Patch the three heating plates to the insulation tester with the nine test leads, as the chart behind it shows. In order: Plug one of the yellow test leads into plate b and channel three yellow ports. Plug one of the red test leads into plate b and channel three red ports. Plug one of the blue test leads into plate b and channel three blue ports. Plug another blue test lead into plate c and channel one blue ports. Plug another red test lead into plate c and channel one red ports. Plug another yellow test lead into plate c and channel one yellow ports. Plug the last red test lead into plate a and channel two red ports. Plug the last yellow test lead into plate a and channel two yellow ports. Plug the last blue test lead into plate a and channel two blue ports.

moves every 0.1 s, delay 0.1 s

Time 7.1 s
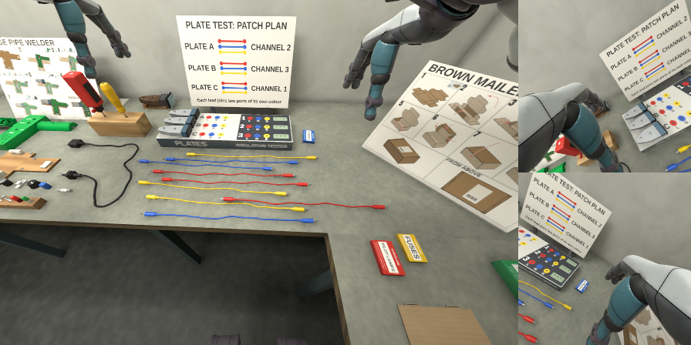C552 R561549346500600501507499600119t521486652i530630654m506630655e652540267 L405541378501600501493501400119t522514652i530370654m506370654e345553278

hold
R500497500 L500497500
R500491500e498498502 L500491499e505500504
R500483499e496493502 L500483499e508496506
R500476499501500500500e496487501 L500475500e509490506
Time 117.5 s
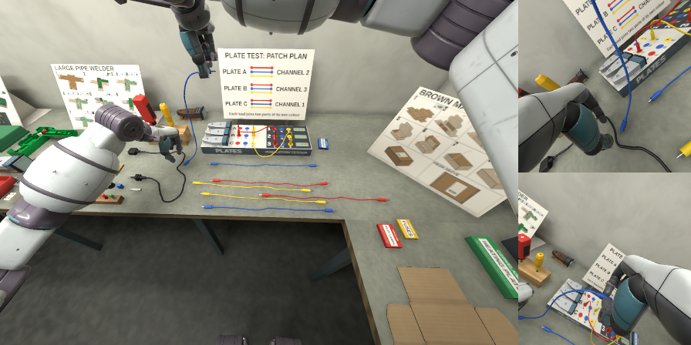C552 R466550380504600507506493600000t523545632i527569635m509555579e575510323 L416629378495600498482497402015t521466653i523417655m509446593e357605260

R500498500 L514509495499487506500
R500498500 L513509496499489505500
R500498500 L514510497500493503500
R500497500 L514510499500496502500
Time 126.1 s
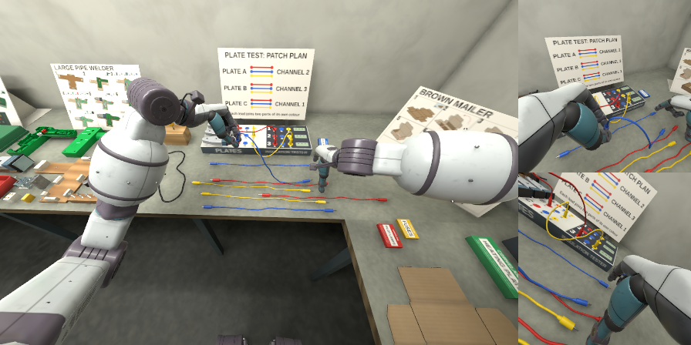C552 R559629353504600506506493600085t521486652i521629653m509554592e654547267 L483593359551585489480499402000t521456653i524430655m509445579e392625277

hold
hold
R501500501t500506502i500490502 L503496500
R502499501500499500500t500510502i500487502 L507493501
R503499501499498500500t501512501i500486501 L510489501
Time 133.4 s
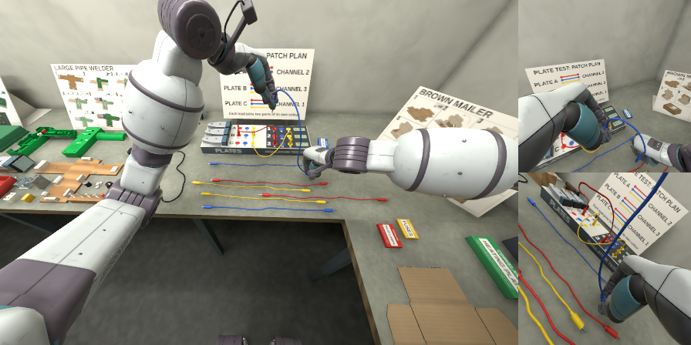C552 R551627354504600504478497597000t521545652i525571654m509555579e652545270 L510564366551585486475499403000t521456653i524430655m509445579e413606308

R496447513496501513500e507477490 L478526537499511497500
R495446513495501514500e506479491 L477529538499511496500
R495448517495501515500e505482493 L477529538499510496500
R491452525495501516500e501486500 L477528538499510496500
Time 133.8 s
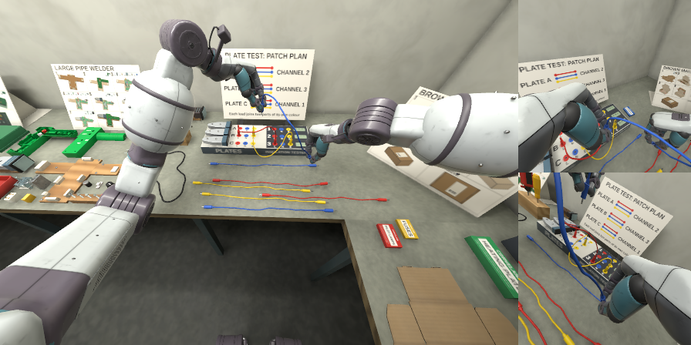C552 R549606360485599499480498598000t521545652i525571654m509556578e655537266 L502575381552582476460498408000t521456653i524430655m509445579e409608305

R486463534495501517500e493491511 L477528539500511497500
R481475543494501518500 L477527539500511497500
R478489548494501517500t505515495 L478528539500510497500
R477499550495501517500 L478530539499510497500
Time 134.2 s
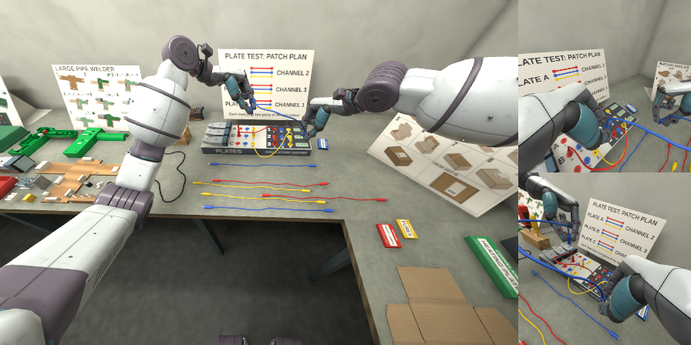C552 R540595378460591491481501598000t521545652i525571654m509556578e650536274 L492588399551579466445500417000t521456653i524430655m509445579e410606307

R477504549496501516500e477515531 L480528537500510497500
R479509546496501514500e475517531 L484529533500508498500
R482515538498501510500e477518526 L491529527500505498500
R488520527499501506500 L497525520
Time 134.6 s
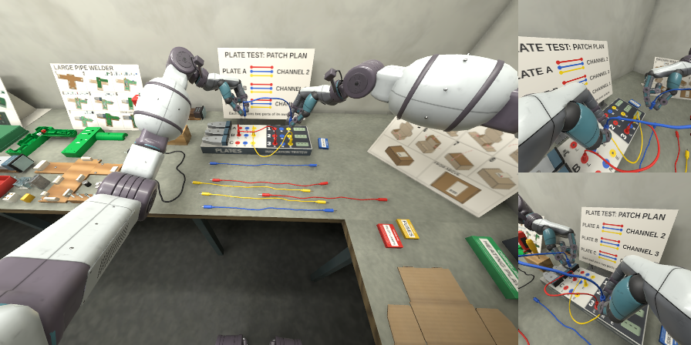C552 R532597395445583487481503598000t521545652i525571654m509556578e641542286 L487599411550576460436501423000t521456653i524430655m509445579e414600312

R495521514 L501519511
R499514505 L502511503
L502502500501500501500
hold
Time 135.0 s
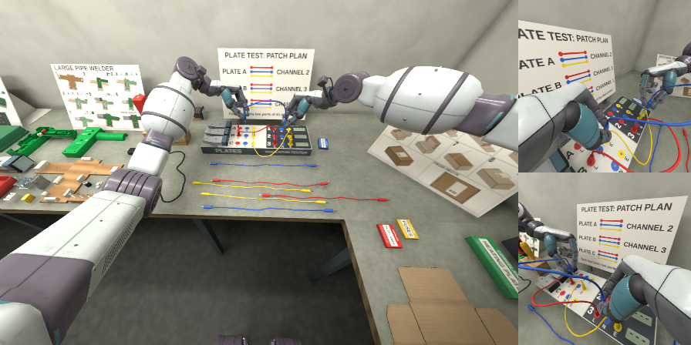C552 R531602397444582487482502598000t521545652i525571654m509556578e638546289 L487603413550577460436501423000t521456653i524430655m509445579e416600313

hold
hold
hold
hold
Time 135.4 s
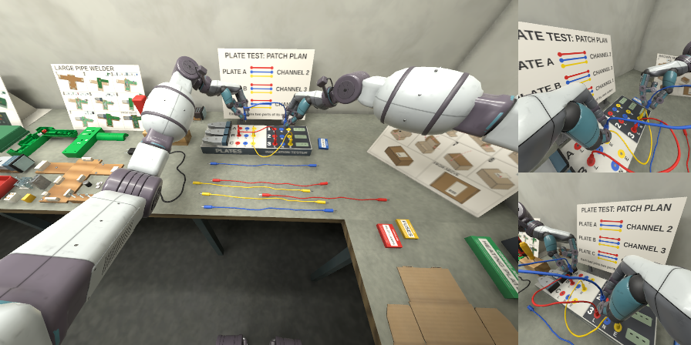C552 R531602397444582488482502598000t521545652i525571654m509556578e638545289 L487603413549577460436501423000t521456653i524430655m509445579e416600313

Rt505516495
R500501500 L500501500
R500510500501500501500 L500509501500500501500
R501522500502500502500 L500520501499500502500
R501533500503500502500e501516497 L500529501499500503500
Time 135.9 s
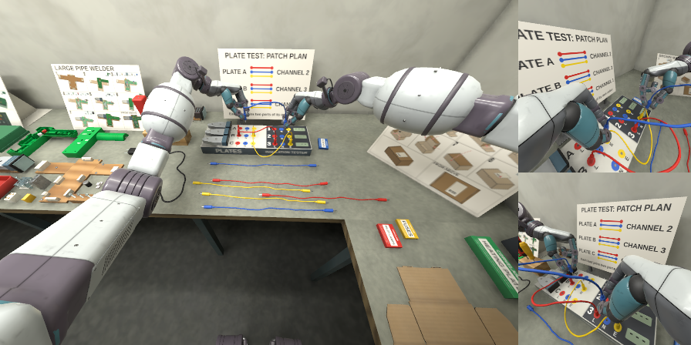C552 R531604397444582488482501598000t522545653i525571654m509556578e638548289 L487605413549578460436501423000t521456653i524430655m509445579e416601313

R501534501503500502500e499516499 L500531502
R500531500502500502500e499516498 L500527501500500502500
R501525500t502515495i502485495e499513498 L499522501
R500516499 L500513500
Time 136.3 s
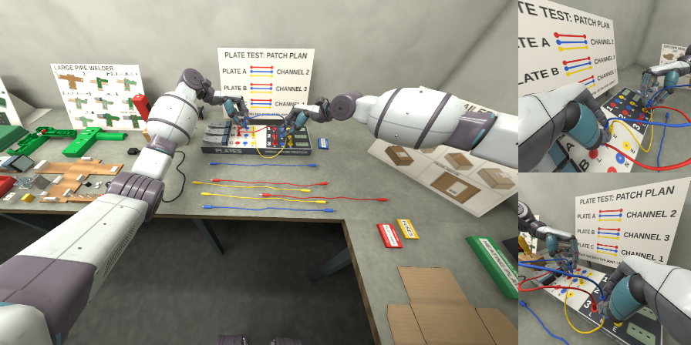C552 R531617397441581491482498598000t522545653i525571654m509556578e638554288 L487616414546579459436498423000t521456653i524430655m509445579e417603311

hold
L500502500
hold
hold
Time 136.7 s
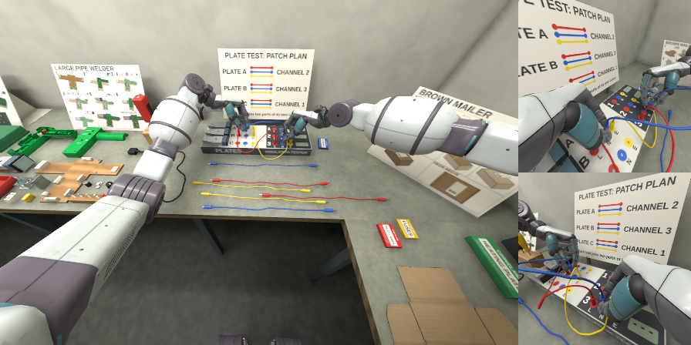C552 R531620397441580491482497598000t521545652i525571655m509556578e638555288 L487619414546579460436498423000t521456653i524430655m509445579e417604311

hold
hold
R501504501 L500505500
R501508502 L500509500
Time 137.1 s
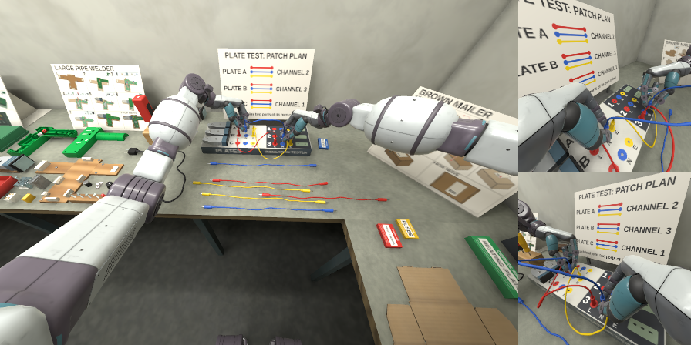C552 R531620398441581491482497598000t521545652i525571655m509556578e638555288 L487619414546579460436498423000t521456653i524430655m509445579e417604311

R501510502 L501512501
R500509502 L501511501
L500508501
hold
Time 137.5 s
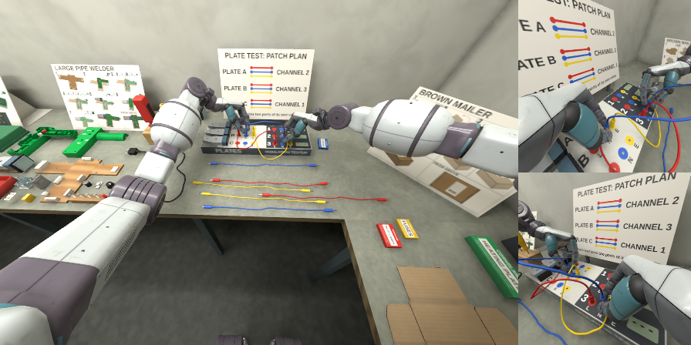C552 R531623398441580491482497598000t521545652i525571655m509556578e637557288 L487622414546579460436498423000t523456653i524430655m509445579e418605311

hold
hold
hold
hold
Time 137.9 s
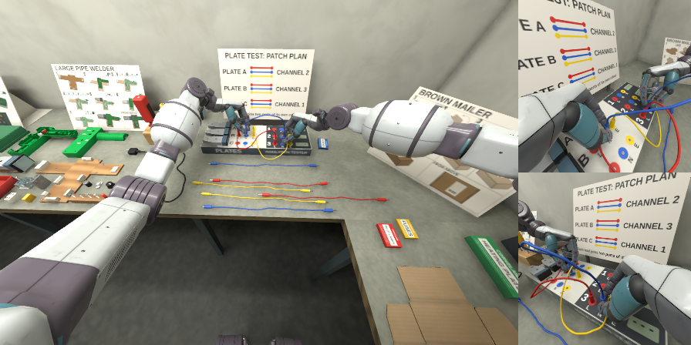C552 R531623398441580491482497598000t521545652i525571655m509556578e637557289 L487622414546579460436498423000t523456653i524430655m509445579e418605311

L499498500
L500493500
L500492500
R500501500
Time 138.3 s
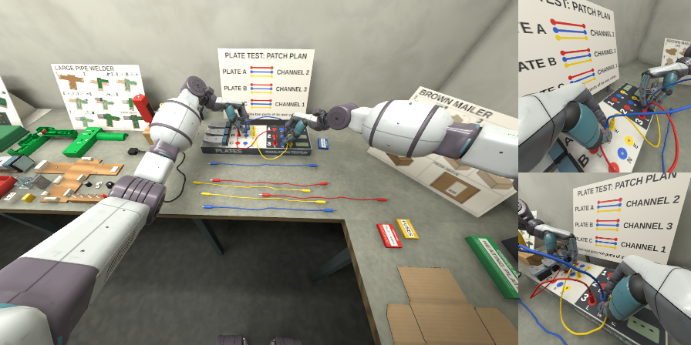C552 R531623398441580491482498598000t521545652i525571655m509556578e637557288 L488620413546579460436498423000t522456653i524430655m509445579e417604311

hold
hold
hold
hold
L501501502
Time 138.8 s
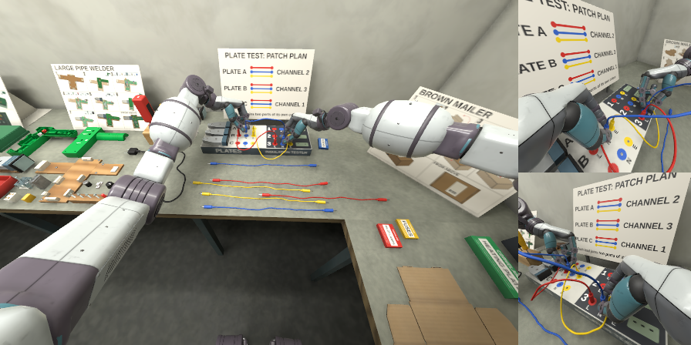C552 R531623398441580491482497598000t521545652i525571655m509556578e637557288 L487620413546579460436498423000t522456653i524430655m509445579e417604311

L500503502
L498505501
L495507499
L491505496
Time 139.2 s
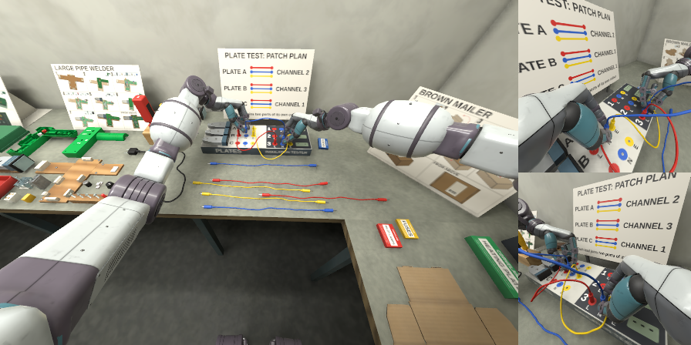C552 R531623398441580491482497598000t521545652i525571655m509556578e637557288 L487621413546579460436498423000t522456653i524430655m509445579e417605311

L489502495
L492498497
L499494500
L507494504
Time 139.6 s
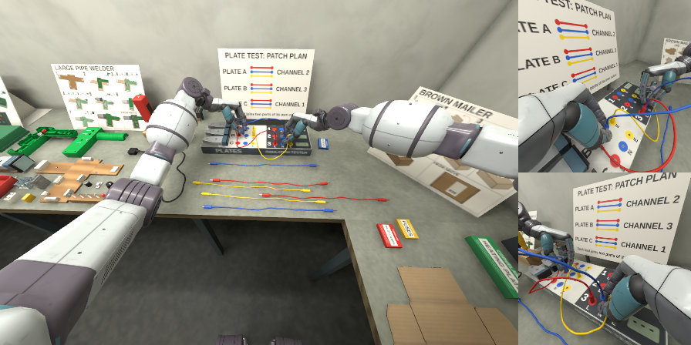C552 R531623398441580491482497598000t521545652i525571655m509556578e637557288 L484621412546579460436498423000t522456653i524430655m509445579e415605309

L511496506
L509499505
L504500503
hold
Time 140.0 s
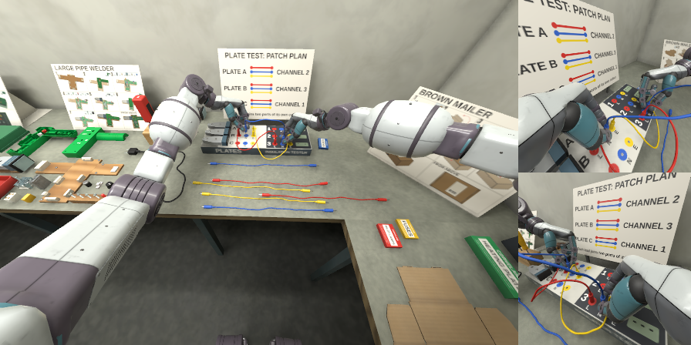C552 R531623398441580491482497598000t521545652i525571655m509556578e637557288 L487619414546579459436498423000t522456653i524430655m509445579e418604311

hold
hold
hold
hold
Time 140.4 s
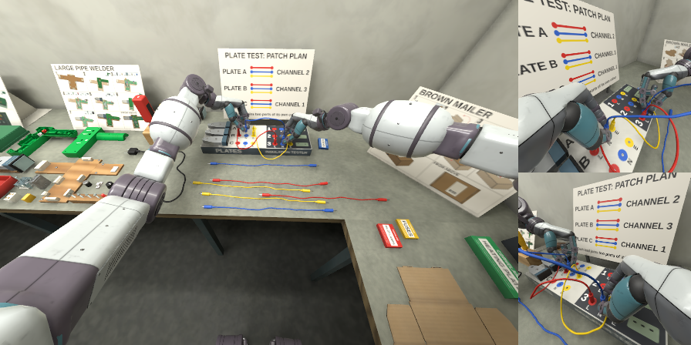C552 R531623398441580491482497598000t521545652i525571655m509556578e637557288 L487619414546579460436498423000t522456653i524430655m509445579e418604311

hold
L500504500
L500507499
L500509499
L500509500
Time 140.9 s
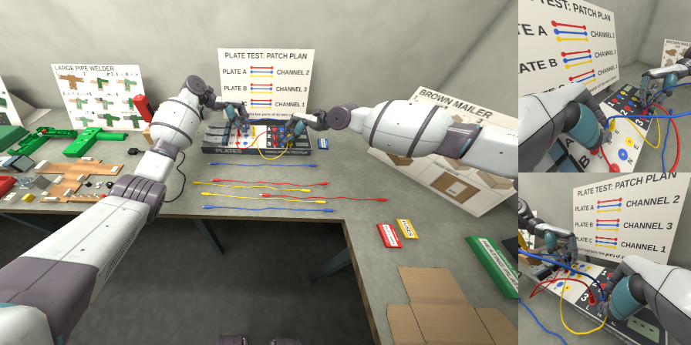C552 R531623398441580491482497598000t521545652i525571655m509556578e637557288 L487621414546579460436498423000t522456653i524430655m509445579e418605311

hold
hold
hold
hold
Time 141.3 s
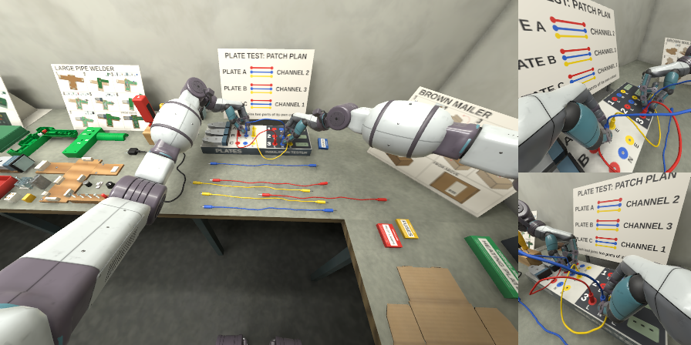C552 R531623398441580491482497598000t521545652i525571655m509556578e637557288 L487622414546579460436498423000t523456653i524430655m509445579e418605311

hold
hold
hold
L500498501
L500492500
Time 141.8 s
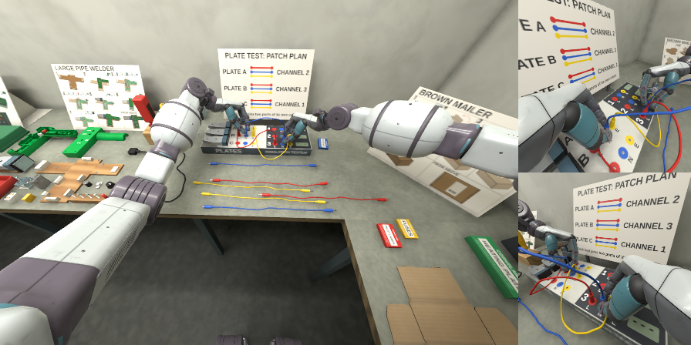C552 R531623398441580491482497598000t521545652i525571655m509556578e637557288 L487622414546579460436498423000t523456653i524430655m509445579e418605311

L500492500
hold
hold
hold
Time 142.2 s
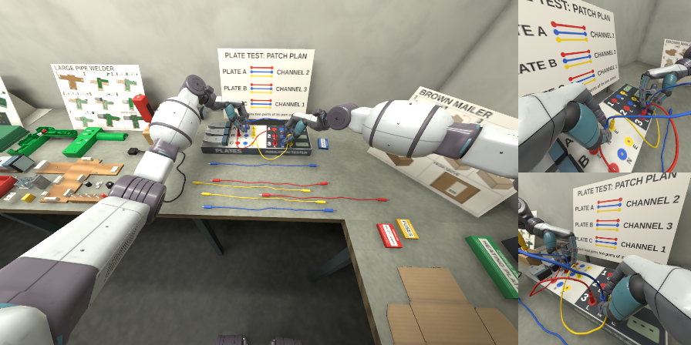C552 R531623398441580491482497598000t521545652i525571655m509556578e637557288 L487620413546579460436498423000t521456653i524430655m509445579e418604311

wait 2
L501503500
L502507500
L502509500
L500508500
